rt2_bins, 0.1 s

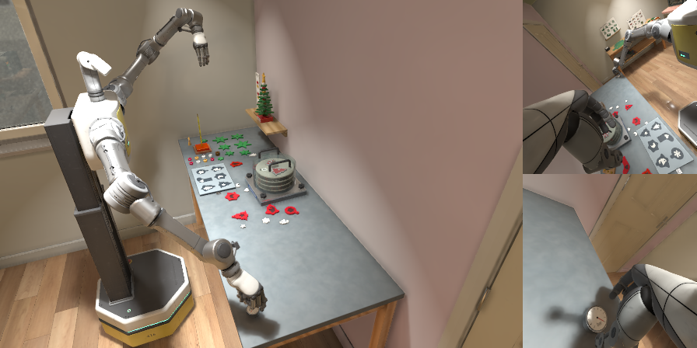R 457 -846 871, 0 0 -100, 63 -78 0, 40, tips 12 12 134, 16 90 135, 7 47 80, -11 43 71. L 567 275 1438, 1 0 -100, -4 100 0, 38, tips 14 -24 134, 25 -78 136, 7 -78 136, -11 -78 131. Base. Camera 269 -1566 1845, 27 81 -52, 94 -34 -3

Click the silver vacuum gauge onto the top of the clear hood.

0 129 128 122 128 128 128 156 128 128 128 128 128 128 128 128 128 128 128 128 128 128 128 128 128 128 162 128 128 128 128 128 128 128 128 128 128 128 128 128 128 128
